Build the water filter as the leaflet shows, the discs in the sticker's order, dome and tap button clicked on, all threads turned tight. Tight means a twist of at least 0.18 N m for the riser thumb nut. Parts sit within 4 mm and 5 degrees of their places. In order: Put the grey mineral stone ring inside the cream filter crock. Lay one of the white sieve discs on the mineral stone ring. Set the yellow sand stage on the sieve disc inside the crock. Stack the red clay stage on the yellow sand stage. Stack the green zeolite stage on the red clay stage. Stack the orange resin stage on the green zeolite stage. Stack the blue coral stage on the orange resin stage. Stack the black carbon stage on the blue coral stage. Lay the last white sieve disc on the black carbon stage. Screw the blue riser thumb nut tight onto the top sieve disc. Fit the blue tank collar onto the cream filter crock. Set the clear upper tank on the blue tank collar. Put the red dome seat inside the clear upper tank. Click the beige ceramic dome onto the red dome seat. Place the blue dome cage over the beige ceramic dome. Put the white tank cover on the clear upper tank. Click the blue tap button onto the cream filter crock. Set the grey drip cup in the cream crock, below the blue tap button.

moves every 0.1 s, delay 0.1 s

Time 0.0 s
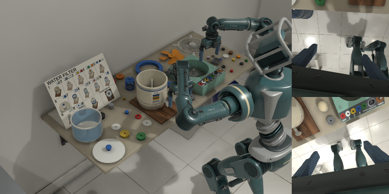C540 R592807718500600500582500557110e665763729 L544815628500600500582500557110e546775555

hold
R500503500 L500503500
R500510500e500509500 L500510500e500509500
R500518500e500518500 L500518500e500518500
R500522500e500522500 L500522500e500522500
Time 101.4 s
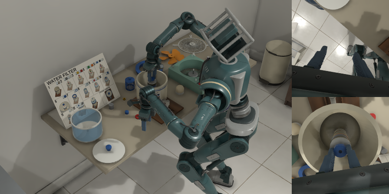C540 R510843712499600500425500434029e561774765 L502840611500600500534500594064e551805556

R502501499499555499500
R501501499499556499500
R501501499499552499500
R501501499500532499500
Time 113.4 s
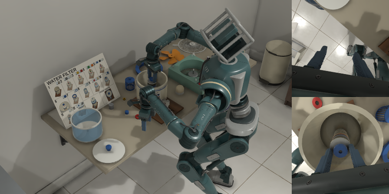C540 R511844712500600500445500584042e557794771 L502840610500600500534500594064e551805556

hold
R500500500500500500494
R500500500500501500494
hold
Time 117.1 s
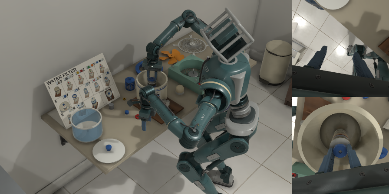C540 R510844712499600500404499527031e563769762 L503840611500600500534500594064e551805556

R501501499500511499500
hold
hold
R501501499500500499511
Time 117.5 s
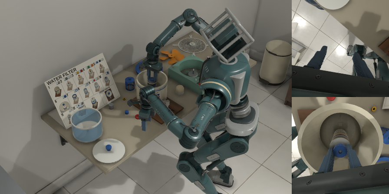C540 R510844712499600500415499553031e563767761 L502840610500600500534500594064e551805556

hold
R500500500
hold
R500500501500496500500
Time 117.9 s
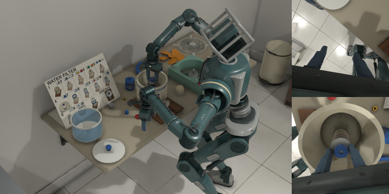C540 R511844712500600500416500554042e563767760 L502840610500600500534500594064e551805556

R500500500500476500500
R500500500499456500500
R499500500499447500500
R500500500500445501500
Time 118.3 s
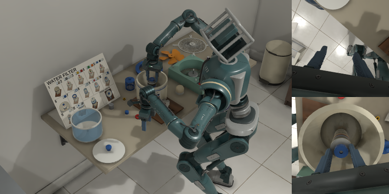C540 R511844712500600500402500522042e562769762 L502840610500600500534500594064e551805556

R500500500500444501500
R500500500500444500500
R500500500500445500500
R500500500500445501500
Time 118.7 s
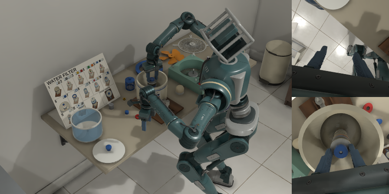C540 R511844712500600500418500442042e561775766 L502840610500600500534500594064e551805556

R500500500500444501500
R500500500500444500500e498508503
R500500500500445500500
R500500500500445500500
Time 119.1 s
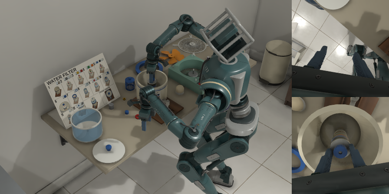C540 R511844712500600500488500401042e560780768 L502840610500600500534500594064e551805556

R500500500500445500500
R500500500500445500500
R500500500500444500500
R500500500499444500500
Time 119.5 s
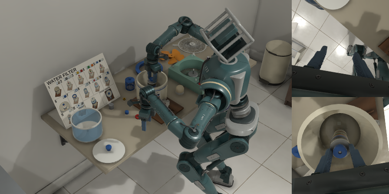C540 R511844712500600500573500431042e558785769 L502840610500600500534500594064e551805556

R499500500499445500500e499505501
R500500500500445501500
R500500500500444501500
R500500500500444500500
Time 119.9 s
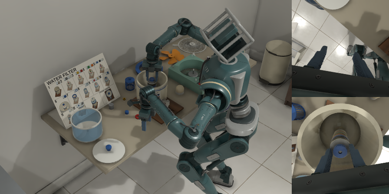C540 R511844712500600500600500497042e558787770 L502840610500600500534500594064e551805556

R500500500500445500500
R500500499500445500500
R500500500500445500500
R500500500500444500500
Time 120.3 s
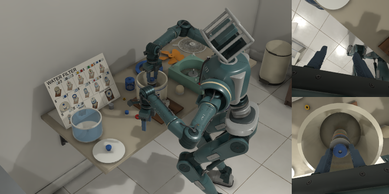C540 R511844712500600500561500579042e557792771 L502840610500600500534500594064e551805556

R500500501500444501500e500502501
R500500500500445501500
R500500500500445500500
R500501500500448500500
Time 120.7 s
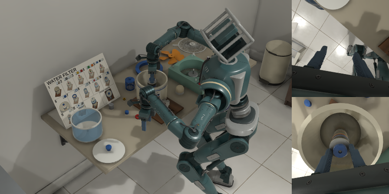C540 R511844712500600500482500598042e557794771 L502840610500600500534500594064e551805556

R500500500500468500500
R500500500500489500500
R500500500500498500500
R500500500500500500494
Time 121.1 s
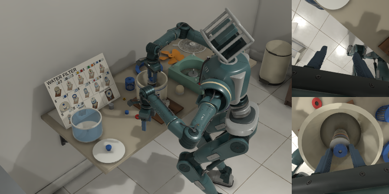C540 R511844712500600500446500584042e557795771 L502840610500600500534500594064e551805556

hold
R500500500500500500494
R500500500500500500494
R500500500500500500494
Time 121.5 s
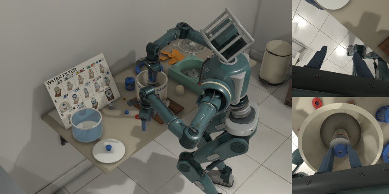C540 R511844712500600500446500584032e557795771 L502840610500600500534500594064e551805556

hold
R500500500500500500494
hold
R500500500500504500500
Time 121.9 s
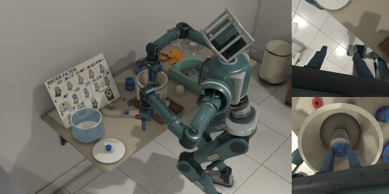C540 R511844712500600500446500584029e557795771 L502840610500600500534500594064e551805556

R500500500500524500500
R500500500500544500504
R500500500500553500500
R500500500500555499500e501492499
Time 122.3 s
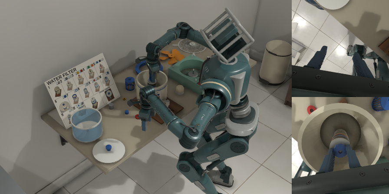C540 R511844712500600500477500597029e557794771 L502840610500600500534500594064e551805556

R500500500500556499500
R500500500500556499500
R500500500500555499500
R500501500500555499500
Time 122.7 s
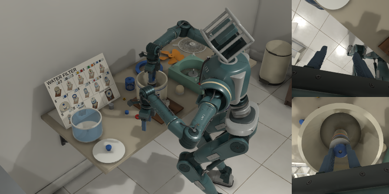C540 R511844712500600500565500576029e557791771 L502840610500600500534500594064e551805556

R500501500500556499500
R501501500500556499500e502491499
R501501500500556499500
R501501500500555499500
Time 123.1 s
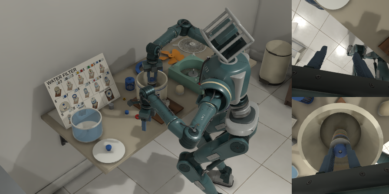C540 R510844712499600500600501503029e558787770 L502840610500600500534500594064e551805556

R501501500500555499500
R501501500499556499500
R501501500499556499500
R501501500499555499500e503490498
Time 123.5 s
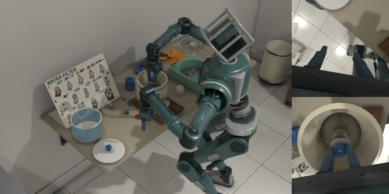C540 R510844712499600501576501435029e558785770 L502840610500600500534500594064e551805556

R501501500499555499500
R502501500499556499500
R502501500499556499500
R502501500499555499500
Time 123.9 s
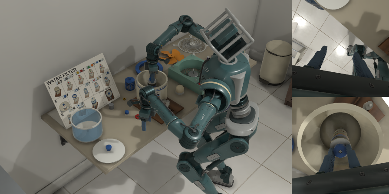C540 R510844712499600501503501400029e559781768 L502840610500600500534500594064e551805556

R502501500499555499500
R502501499499556499500
R502501499499556499500e503487494
R502501499499555499500
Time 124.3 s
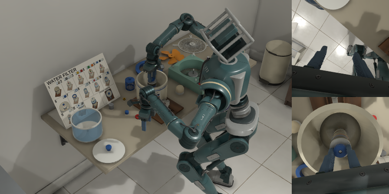C540 R510844712500600501428500431029e560777767 L502840610500600500534500594064e551805556

R502501499500555499500
R501501499500555499500
R501501499500555499500
R501501499500552499500
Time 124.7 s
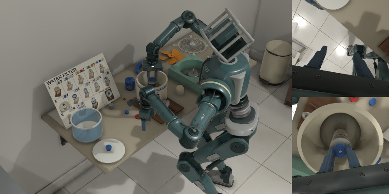C540 R510844712500600500401499517029e562770763 L503840611500600500534500594064e551805556

R501501499500533499500
hold
hold
hold
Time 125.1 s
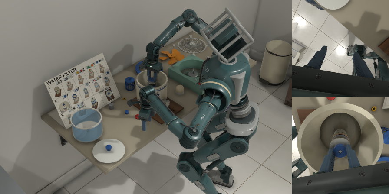C540 R510844712500600500416499554029e563768761 L502840610500600500534500594064e551805556

R501501499500500500513
hold
hold
hold
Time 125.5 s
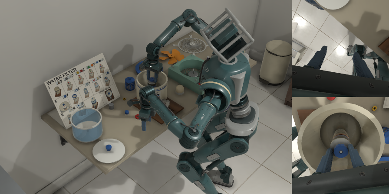C540 R511845712500600500416499554042e563768761 L502840610500600500534500594064e551805556

R500500500499487500500
R500500500499467500500
R500500501500453500500
R499500501500449500500
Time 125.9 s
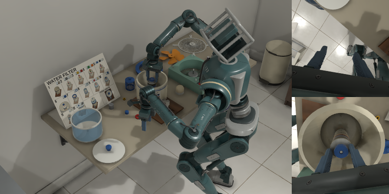C540 R511845712500600500401500515042e562771764 L502840610500600500534500594064e551805556

R499500500500448500500
R500500500500448501500
R500500500500449501500
R500500500500449500500
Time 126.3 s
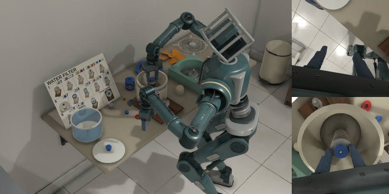C540 R511845712500600500419500441042e560776767 L502840610500600500534500594064e551805556

R500500500500448500500e498508503
R500500500500448501500
R500500500500448501500
R500500500500448500500
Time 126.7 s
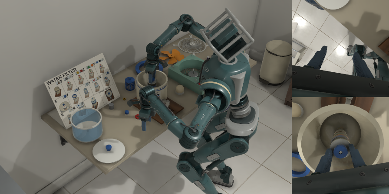C540 R511845712500600500475500403042e560779768 L503840610500600500534500594064e551805556

R500500500500448500500
R500500500500448500500
R500500500500448500500
R500500500500449500500e499506502
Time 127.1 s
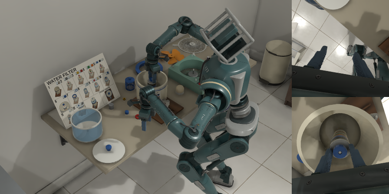C540 R511845712500600500551500414042e559784769 L502840610500600500534500594064e551805556

R500500500500449500500
R500500500500448501500
R500500500499448500500
R500500500500448500500
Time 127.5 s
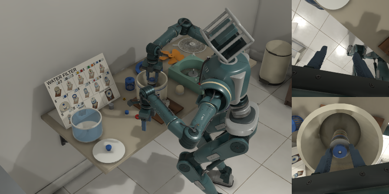C540 R511845712500600500599500484042e558788770 L502840610500600500534500594064e551805556

R499500500500448500500
R500500500500448500500e499504500
R500500500500448501500
R500500500500448501500
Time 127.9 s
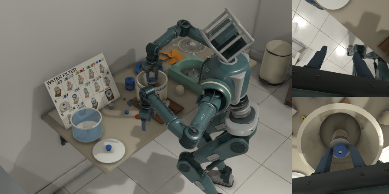C540 R511844712500600500587500550042e557790770 L502840610500600500534500594064e551805556

R500500500500448500500
R500500500500448500500
R500500500500448500500
R500500500500448500500
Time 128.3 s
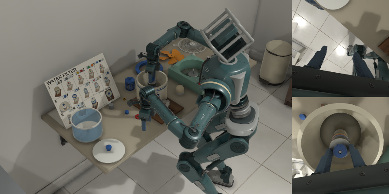C540 R511844712500600500526500596042e557793771 L502840610500600500534500594064e551805556

R500500500500449500500e499501499
R500500499500449500500
R500500499500460501500
R500501500500480501500
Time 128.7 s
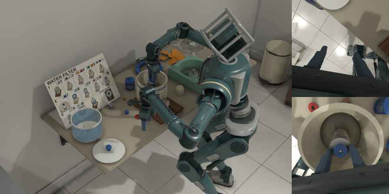C540 R511844712500600500453500588042e557794771 L502840610500600500534500594064e551805556

hold
hold
R500500500500500499494
hold
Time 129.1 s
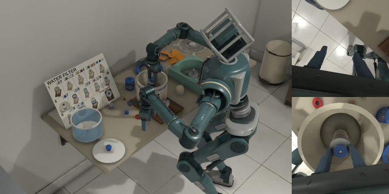C540 R511845712500600500444500583037e557795771 L502840610500600500534500594064e551805556

R500500500500500500494
hold
R500500500500500500494
hold
